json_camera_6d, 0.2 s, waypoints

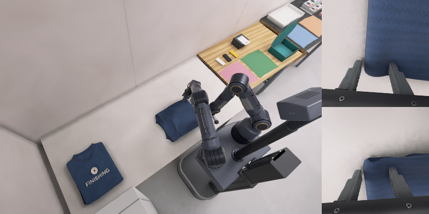R 338 102 1465, -18 43 88, -81 43 -38, 46. L 214 -68 1550, -19 43 88, -81 43 -39, 46. Base. Camera 1355, 4 -47 -88
{"right": {"position": [0.338, 0.102, 1.465], "rotation": [0.550, 0.790, -0.273, -0.815, 0.435, -0.383], "gripper": 0.046}, "left": {"position": [0.214, -0.068, 1.550], "rotation": [0.550, 0.791, -0.270, -0.813, 0.433, -0.389], "gripper": 0.046}, "base": [0.000, 0.000, 0.000]}

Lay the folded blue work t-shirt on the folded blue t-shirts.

{"right": {"position": [0.337, 0.105, 1.470], "rotation": [0.549, 0.790, -0.272, -0.815, 0.434, -0.384], "gripper": 0.047}, "left": {"position": [0.214, -0.065, 1.554], "rotation": [0.550, 0.790, -0.269, -0.813, 0.434, -0.389], "gripper": 0.046}, "base": [0.000, 0.001, 0.000]}
